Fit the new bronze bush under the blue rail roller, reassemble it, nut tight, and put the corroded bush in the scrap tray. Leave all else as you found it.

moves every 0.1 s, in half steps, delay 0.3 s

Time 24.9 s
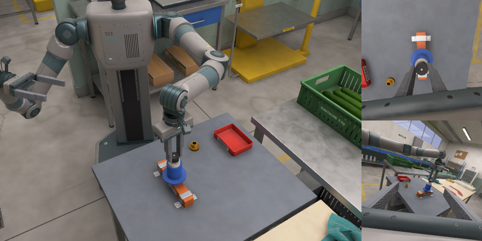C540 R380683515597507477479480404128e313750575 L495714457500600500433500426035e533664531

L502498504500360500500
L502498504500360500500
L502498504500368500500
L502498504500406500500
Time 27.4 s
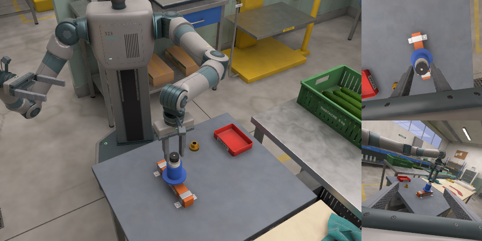C540 R380683515597507477479480404128e313750575 L495714457500600500401500487047e533663531

L502498502500646500500
L502498502500646500500
L502498502500646502500
L502498502500646502500
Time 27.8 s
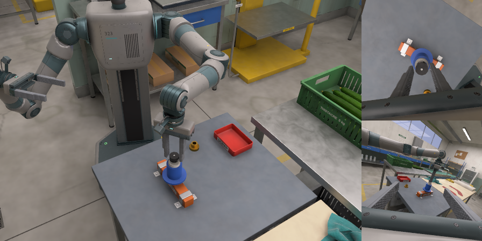C540 R380683515597507477479480404128e313750575 L495714457500600500424500565047e534662532

L502498504500646500500
L502498504500646500500
L502498504500646500500
L502496502500646500500
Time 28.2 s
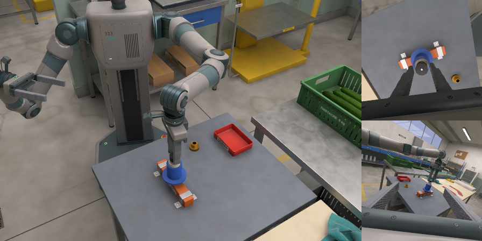C540 R380683515597507477479480404128e313750575 L495714457500600500487500599047e534662532

L502498502500646500500
L502498502500646500500
L502498502500646500500
L502498502500640500500
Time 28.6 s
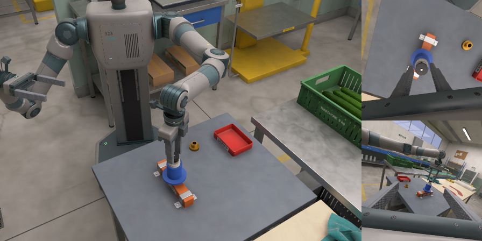C540 R380683515597507477479480404128e313750575 L495714457500600500573500569047e534661532

L502498502500616500500
L502498504500586500500
L502498504500550500500
L502498504500524500477
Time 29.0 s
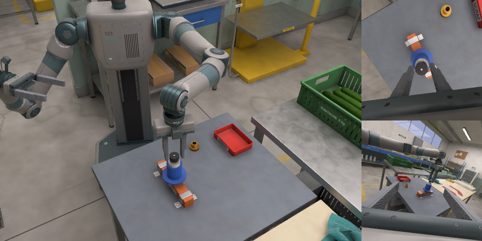C540 R380683515597507477479480404128e313750575 L495714457500600500600500504047e534661532

L502498502500500500500
L502498502500480500500
L502498502500442500500
L502498502500404500500
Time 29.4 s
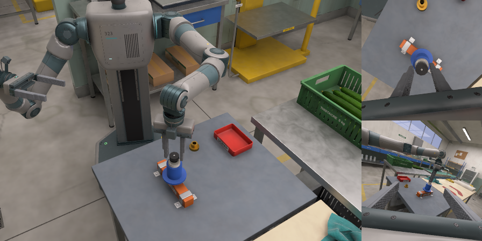C540 R380683515597507477479480404128e313750575 L495714457500600500597500475035e534660532

L502498502500378500500
L502498502500366500500
L502498502500362500500
L502498502500362500500
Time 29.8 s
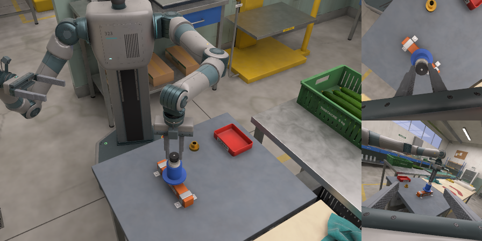C540 R380683515597507477479480404128e313750575 L495714457500600500598500519035e534660532

L502498502500362500500
L502498502500362500500
L502498502500360500500e494510497
L502498502500360500500
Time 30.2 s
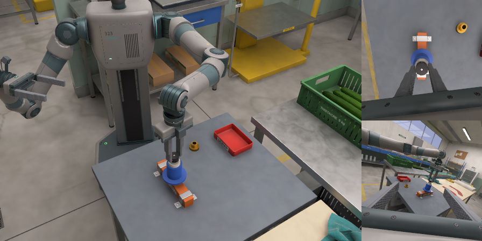C540 R380683515597507477479480404128e313750575 L495714457500600500563500577035e534661532

L502498502500360500500
L502498504500360500500
L502498504500360500500
L502498504500362500500
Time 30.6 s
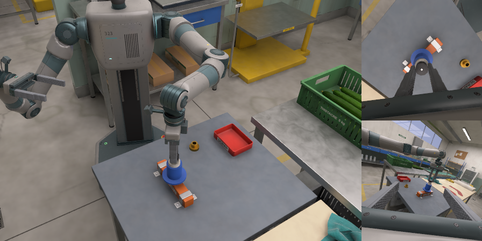C540 R380683515597507477479480404128e313750575 L495714457500600500479500598035e534662532

L502498504500362500500
L502498504500362500500
L502498504500360500500
L502498504500360500500
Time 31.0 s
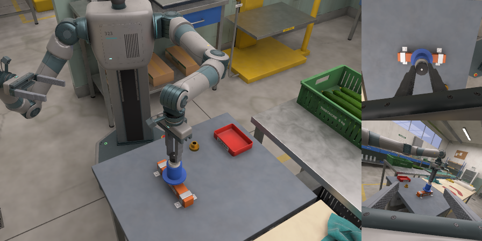C540 R380683515597507477479480404128e313750575 L495713457500600500421500561035e534662532

L502498504500360500500
L502498504500362500500
L502498504500362500500
L502498504500362500500
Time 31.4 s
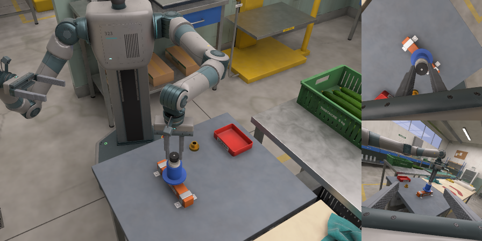C540 R380683515597507477479480404128e313750575 L495713457500600500403500476035e534663532

L502498504500360502500
L502498504500360502500
L500498504500360502500
L500498504500362500500
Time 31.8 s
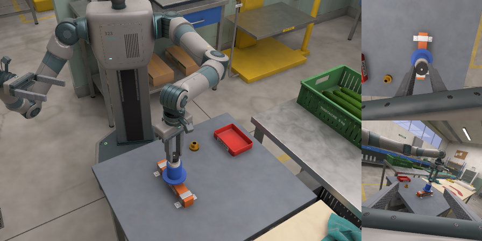C540 R380683515597507477479480404128e313750575 L495713457500600500440500420035e533663531

L500498504500362500500
L500498504500368502500e493512495
L500498504500404502500
hold
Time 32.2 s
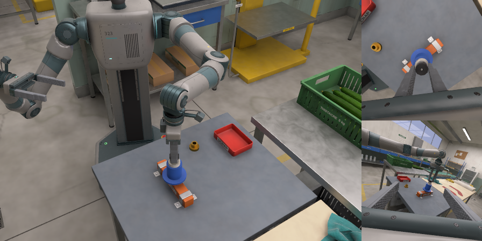C540 R380683515597507477479480404128e313750575 L495713457500600500516500401035e533664531

hold
hold
hold
L500498502500500500500
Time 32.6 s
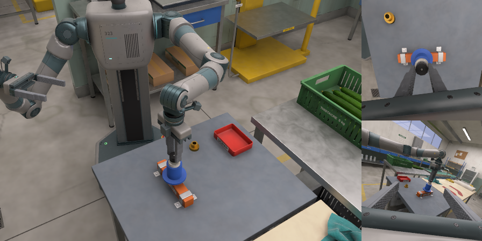C540 R380683515597507477479480404128e313750575 L495713457500600500562500422035e533665531

hold
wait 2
L500498502500506500512
L500498502500518500500
L502498502500556500500
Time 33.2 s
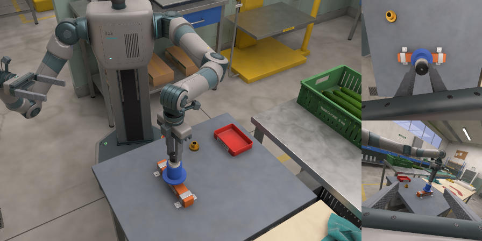C540 R380683515597507477479480404128e313750575 L495713457500600500563500422036e533665531

L503498504500594502500
L503498504500624502500
L502498504500636502500
L502498502498640500500
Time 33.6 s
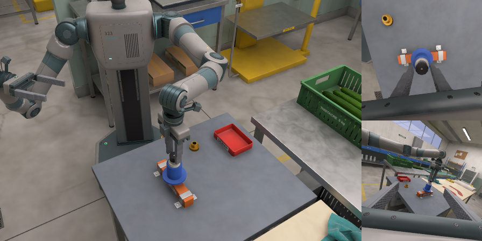C540 R380683515597507477479480404128e313750575 L495713457500600500533500406047e533665531

L502498502498640500500
L502498502498640500500
L502498502500640500500
L502498502500640500500
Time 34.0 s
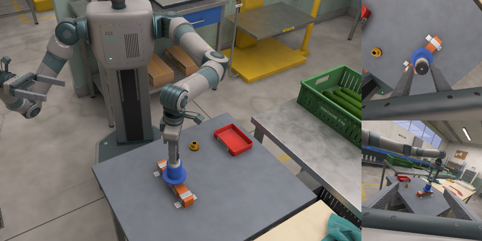C540 R380683515597507477479480404128e313750575 L495713457500600500465500406047e533664531

L502498502500642500500
L502498502500642500500
L502498504500642500500
L502498504500640500500
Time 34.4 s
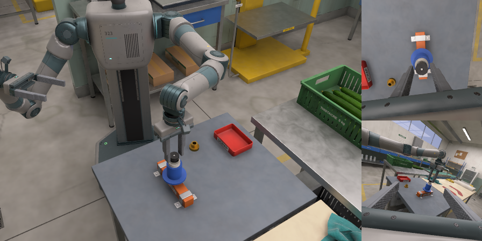C540 R380683515597507477479480404128e313750575 L495713457500600500404500470047e533663531

L502498502500640502500
L502498502500640502500
L502498502500640502500
L502498502500640500500
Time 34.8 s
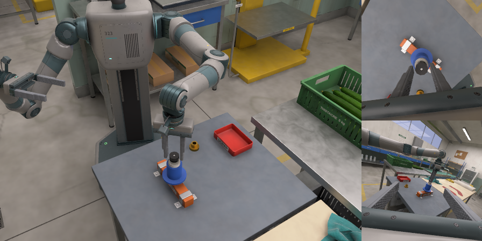C540 R380683515597507477479480404128e313750575 L495713457500600500408500540047e533662532

L502498502500642500500
L502498502500642500500
L502498504500642500500
L502498504500640500500
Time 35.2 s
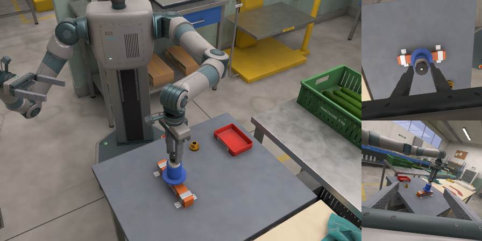C540 R380683515597507477479480404128e313750575 L495713457500600500475500597047e533661532

L502498502500640500500
L502498502500640500500
L502498502500636502500
L502498504500614502500
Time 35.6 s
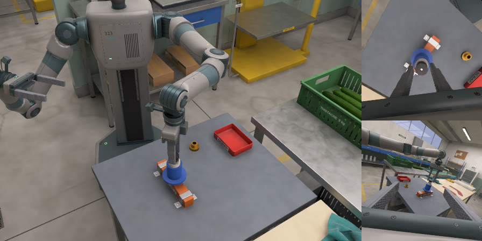C540 R380683515597507477479480404128e313750575 L495713457500600500544500590047e534661532

L502498504500584500500
L502498502500550500500
L502498502500522500477
L502498502500500500500
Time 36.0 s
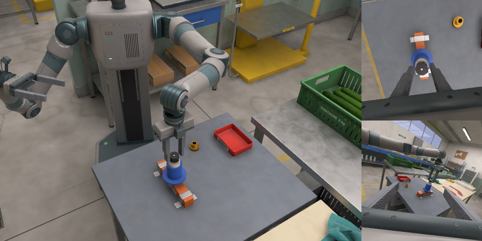C540 R380683515597507477479480404128e313750575 L495713457500600500592500538047e534661532

L502498504500480500500
L502498504500440500500
L502498504500400500500
L502498504500372500500
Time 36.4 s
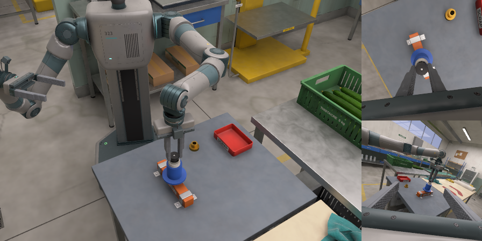C540 R380683515597507477479480404128e313750575 L495713457500600500592500539033e534660532

L502498504500360500500
L502498504500356500500
L502496504500356500500
L502496504500356500500
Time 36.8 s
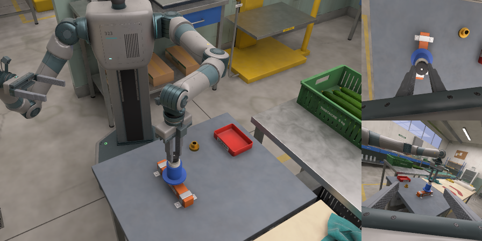C540 R380683515597507477479480404128e313750575 L495713457500600500554500584033e534661532

L502496504500356500500e493508495
L502496504500354500500
L502496504500354500500
L502496504500354500500
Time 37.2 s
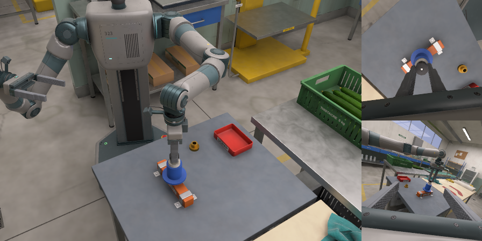C540 R380683515597507477479480404128e313750575 L495713457500600500464500593033e534661532

L502496504500354500500
L502496504500356500500
L502496504500356500500
L502494504500356500500
